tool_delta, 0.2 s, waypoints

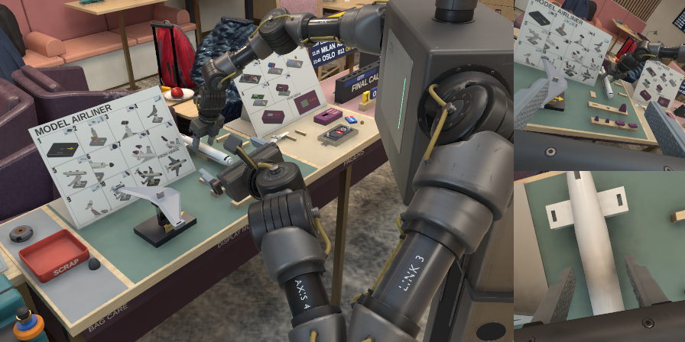R -211 739 1402, -25 93 25, 70 0 72, 57. L -66 441 778, -45 19 87, 82 -30 49, 110. Base. Camera 787, -2 52 86, 100 3 0

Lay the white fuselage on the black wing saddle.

R498499504500500500500 L500500500 B500500500
